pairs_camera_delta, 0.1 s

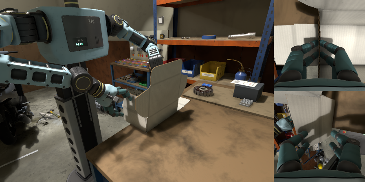R -60 59 625, 55 44 71, -47 86 -17, 57, tips 18 -37 131, 19 37 131, -19 37 131, -19 -37 131. L 156 55 797, 26 95 16, -72 30 -62, 0, tips 17 7 131, 19 -7 129, -19 -7 129, -19 7 129. Base. Camera 1257, -6 -92 -39

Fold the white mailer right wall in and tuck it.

R: position x=+14 y=-5 z=+14 rotation rx=-1.5 ry=-0.1 rz=+1.8 grip=+1 thumb thumb_x=+1 thumb_y=-1 thumb_z=-1 index index_x=+0 index_y=+1 index_z=+0 middle middle_x=+0 middle_y=+0 middle_z=-1 ring ring_x=+0 ring_y=+0 ring_z=+0 | L: position x=+0 y=+1 z=+0 rotation rx=-0.1 ry=+0.0 rz=+0.0 thumb thumb_x=+0 thumb_y=-10 thumb_z=-4 index index_x=+0 index_y=+14 index_z=-7 middle middle_x=+0 middle_y=+18 middle_z=-10 ring ring_x=+0 ring_y=-18 ring_z=-10 | base forward=+0 left=+0 turn_left=+0.0
